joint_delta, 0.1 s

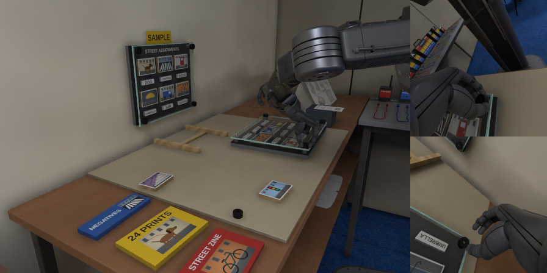R joints 94 67 -115 108 46 -58 81, 536 -344 101, 0 0 -100, 93 -36 0, 26, tips 12 20 104, 20 58 105, 5 59 105, -8 34 55, -18 33 50. L joints 86 20 -112 94 124 -65 -94, 370 8 58, 1 0 -100, 89 45 1, 13, tips 15 -27 104, 20 -52 105, 5 -54 105, -8 -35 48, -18 -35 43. Torso joints 724. Base. Camera 391 951 394, 30 -90 -32, -95 -31 -2

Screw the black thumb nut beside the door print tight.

R500501500501500500500500t500500500i500500500m500500500r500500500l500500500 L504480500485506468459501t501501500i500498500m500499500r500501501l500501501 B500500500
